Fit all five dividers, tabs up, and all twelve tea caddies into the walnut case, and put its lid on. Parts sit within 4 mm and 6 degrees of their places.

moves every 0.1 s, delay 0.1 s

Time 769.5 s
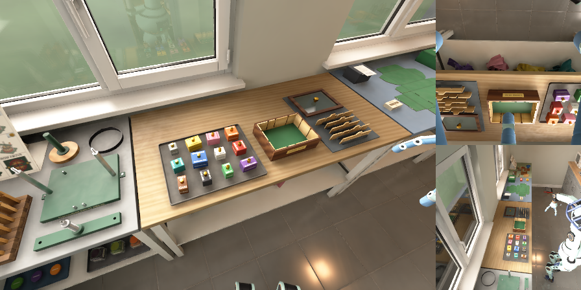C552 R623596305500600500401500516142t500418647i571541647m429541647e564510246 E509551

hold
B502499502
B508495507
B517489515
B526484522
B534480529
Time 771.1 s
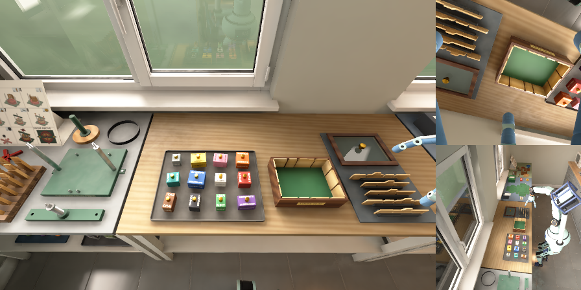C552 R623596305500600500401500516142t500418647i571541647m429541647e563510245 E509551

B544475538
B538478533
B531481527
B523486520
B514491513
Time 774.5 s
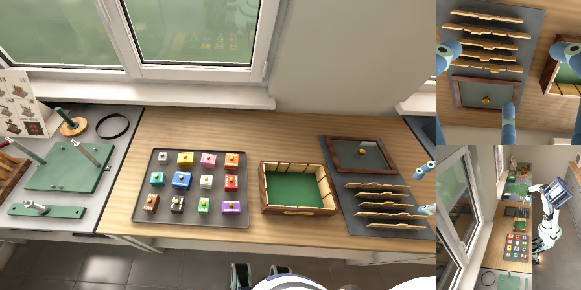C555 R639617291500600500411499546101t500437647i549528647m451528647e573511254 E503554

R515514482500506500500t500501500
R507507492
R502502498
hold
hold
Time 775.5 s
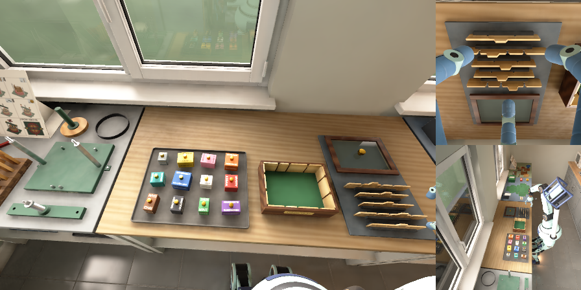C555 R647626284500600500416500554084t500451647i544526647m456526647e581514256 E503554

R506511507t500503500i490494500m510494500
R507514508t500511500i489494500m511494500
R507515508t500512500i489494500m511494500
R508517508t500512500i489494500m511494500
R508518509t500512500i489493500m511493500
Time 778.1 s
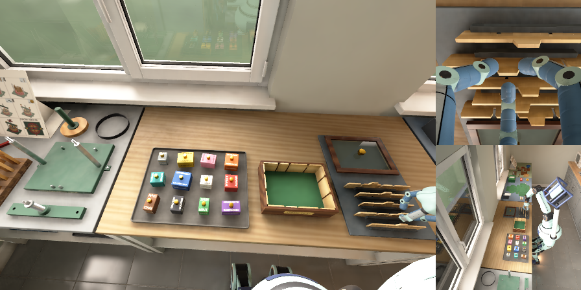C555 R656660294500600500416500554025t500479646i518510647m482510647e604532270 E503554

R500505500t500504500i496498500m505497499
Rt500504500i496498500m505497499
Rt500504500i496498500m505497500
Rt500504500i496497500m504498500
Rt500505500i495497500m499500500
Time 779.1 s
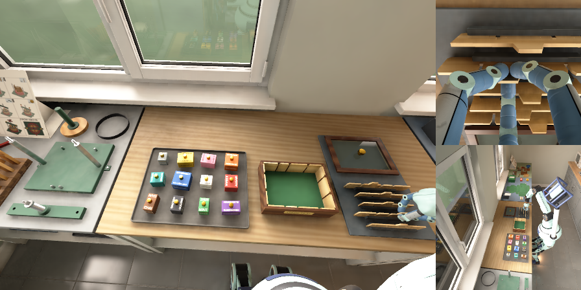C555 R656662294500600500416500554006t500492647i510506647m488507647e605534271 E503554

Rt500521484i471483476m530482476
Rt500524482i470483473m532481472
hold
hold
R500489500
R498476500
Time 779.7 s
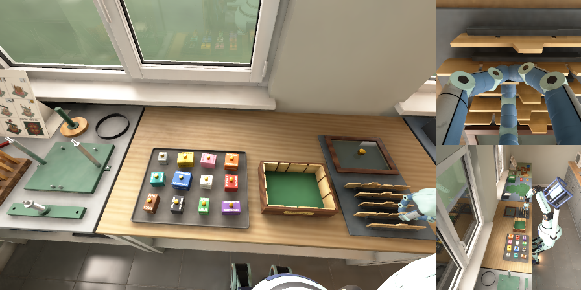C555 R656662295500600500416500554000t500494645i505503645m491506646e605534271 E503554

R489463502
R476457505
R459469510500501501500
R445484514
R439494515500501501500
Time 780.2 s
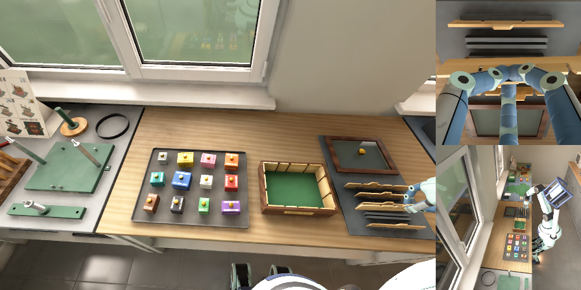C555 R646645297500600500416500555000t500494645i505503645m491506646e591522266 E503554

R436498515500501502500
R436500515
R437501515500501502500
R438501515
R437500515500501502500
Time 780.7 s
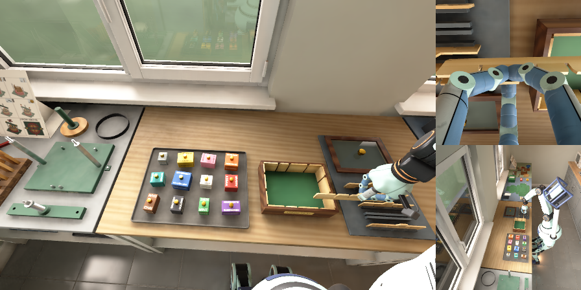C555 R612644305499600500417499556000t500494645i505503645m491506646e572515265 E503554

R439500514500501503500
R443501514
R456504511
R472505507
R486504504
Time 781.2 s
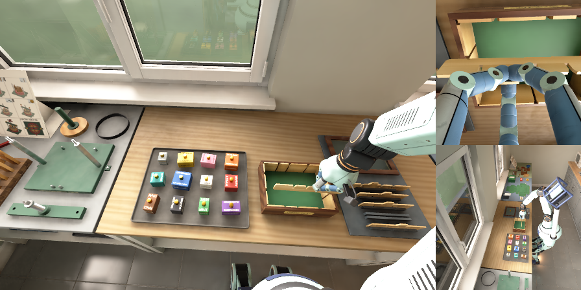C555 R581644312497600500418498557000t500494645i505503645m491506646e561512264 E503554

hold
R500500500501500501500
hold
hold
R500503500502499502500
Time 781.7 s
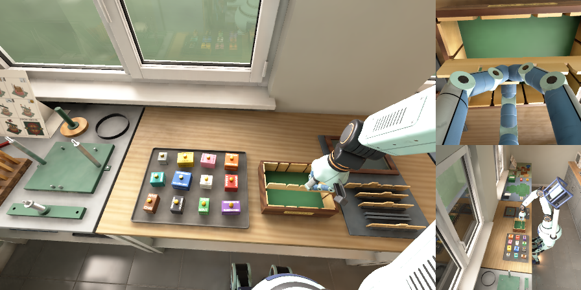C555 R577645312496600500418497557000t500494645i505503645m491506646e561513264 E503554

R500505500503499503500
R500507499502499502500
R501507499
R502505500
R503503500
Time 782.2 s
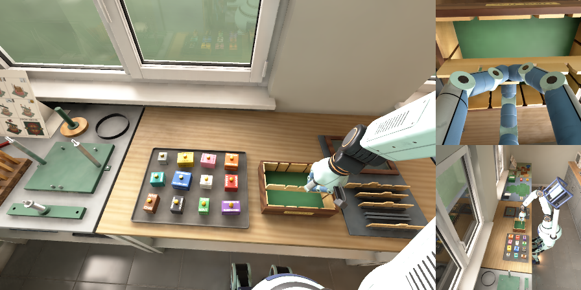C555 R577648312493600503417492556000t500494645i505503645m491506646e562513266 E503554

R502503500500500499500
R500503500500500498500
R499504501500500498500
R499504500
R500503500500500499500
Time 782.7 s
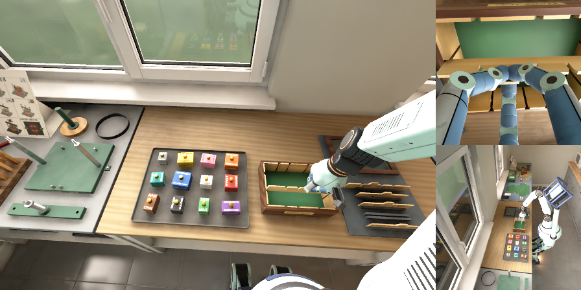C555 R578650313495600503417494556000t500494645i505503645m491506646e562514267 E503554

R500501500
hold
hold
R500501500500500499500
R500503500
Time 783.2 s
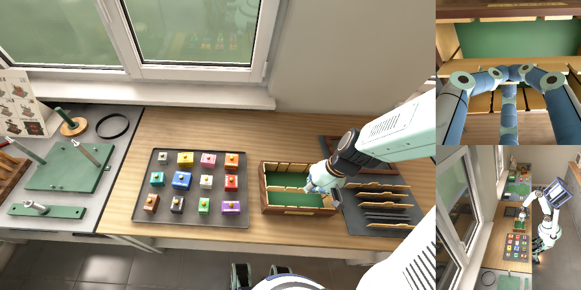C555 R578650312496600503417495556000t500494645i505503645m491506646e562514268 E503554

R499504500500500498500
R500505500
R500508500
R500510500
R500513500
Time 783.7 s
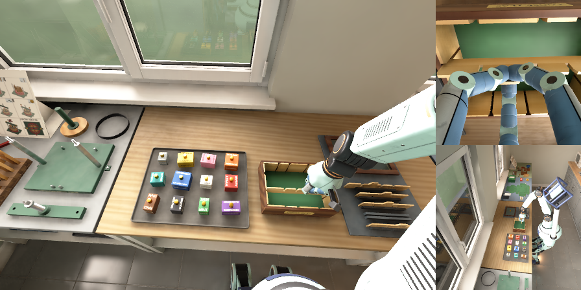C555 R578653313498600503417497556000t500494645i505503645m491506646e562515270 E503554

R500515500
R500515500
R501515500
R501512500
R500507500
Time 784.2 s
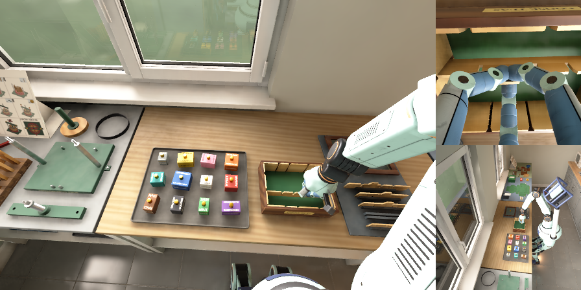C555 R577660312498600503417497556000t500494645i505503645m491506646e565519277 E503554

R500504500
hold
hold
R500500500
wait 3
Rt500514491i481489486m520488486
Rt500503499i496498498m504498498
Rt500498500i501501500m499501500
Rt500496500i504503500m497502500
Rt500491500i507505500m494503500
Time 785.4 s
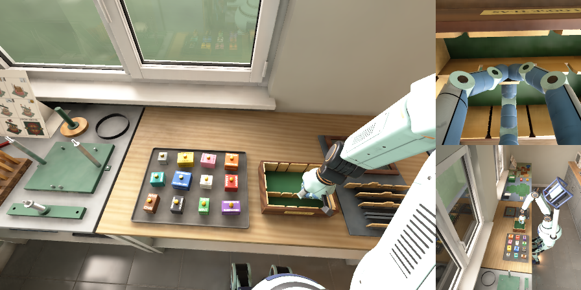C555 R578663312498600503417497556002t500493646i507503645m489507646e565520278 E503554

Rt500490500i508505501m493503500
Ri507504501m496502500
Rt500497501i504502501m499500500
R500496500
R500486500
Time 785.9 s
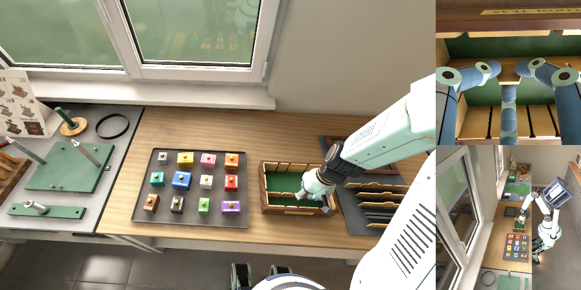C555 R578663312498600503417497556021t500482646i515509646m483510646e565520278 E503554

R507477500t500497500i503502500m498501500
R525474503
R543479506499500500500
R555489508
R560497509499499499500
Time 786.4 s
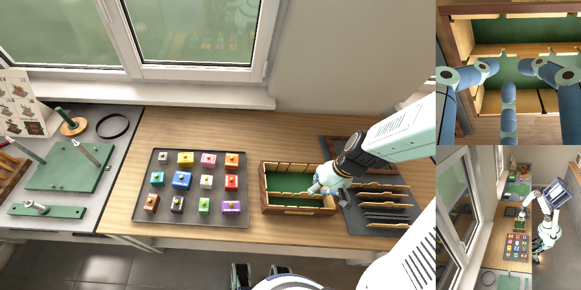C555 R588652314498600503417497556026t500479647i518510646m482511646e567516271 E503554

R561500509
R560501509499500498500
R561501509498500498500
R560501509
R559503508
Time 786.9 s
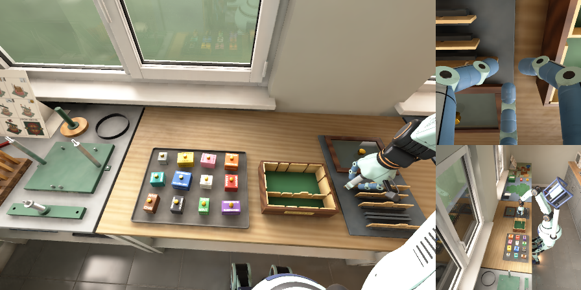C555 R621651319499600501417499555026t500479647i519511646m482511646e582524276 E503554

R549506507500499499500
R533509505
R519509503500500499500
R508505501
hold
